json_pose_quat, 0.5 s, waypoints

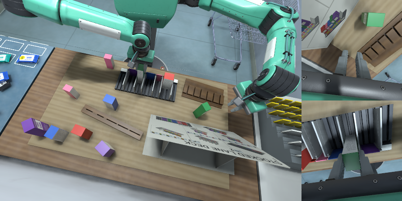R 457 -2 142, 0 1 -100, -17 -99 -1, 29. L 655 396 196, 0 0 -100, -95 -30 0, 18. Base. Camera 876 19 728, -39 5 -92, -3 100 7
{"right": {"position": [0.457, -0.002, 0.142], "rotation": [0.003, -0.996, 0.084, 0.002], "gripper": 0.029}, "left": {"position": [0.655, 0.396, 0.196], "rotation": [0.001, -0.805, 0.593, 0.001], "gripper": 0.018}, "base": [0.000, 0.000, 0.000]}

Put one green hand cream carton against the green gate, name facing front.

{"right": {"position": [0.456, -0.003, 0.141], "gripper": 0.044}}
